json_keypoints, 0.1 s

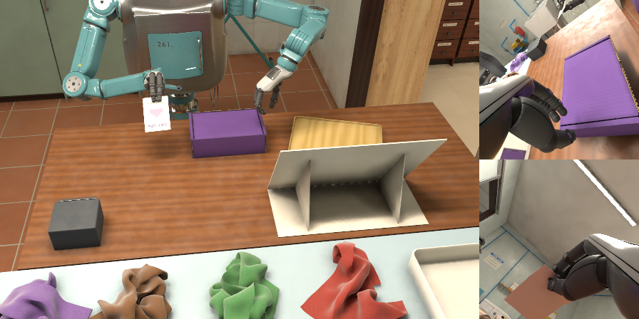R 542 -64 1025, 97 0 -26, 26 0 97, 0, tips 16 43 124, 22 53 125, 4 53 125. L 556 274 981, 0 0 -100, -50 87 0, 24, tips 15 -27 124, 21 -66 125, 4 -67 125. Base. Camera 1878 26 1866, -77 9 -63, 12 99 0
{"right": {"points": [425.5, -64.0, 1055.7, 539.0, -63.6, 1015.2, 544.1, -63.6, 1034.5], "thumb": [15.7, 43.0, 123.5], "index": [21.5, 53.2, 124.9], "middle": [4.3, 52.8, 125.3]}, "left": {"points": [555.4, 274.7, 1100.7, 544.5, 293.6, 980.6, 566.6, 255.4, 980.7], "thumb": [15.4, -27.3, 124.1], "index": [21.0, -66.4, 125.4], "middle": [3.9, -66.5, 125.3]}, "base": [0.0, 0.0, 0.000]}

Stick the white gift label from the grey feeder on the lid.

{"right": {"points": [412.5, -11.2, 1053.8, 525.9, -10.8, 1013.2, 531.0, -10.8, 1032.5], "thumb": [17.5, 58.3, 117.4], "index": [20.2, 41.5, 119.9], "middle": [4.7, 45.7, 121.7]}, "left": {"points": [555.2, 274.6, 1100.4, 544.2, 293.6, 980.4, 566.6, 255.1, 980.5], "thumb": [15.5, -27.0, 124.2], "index": [21.0, -66.6, 125.4], "middle": [3.9, -66.6, 125.2]}, "base": [0.0, 0.2, 0.000]}
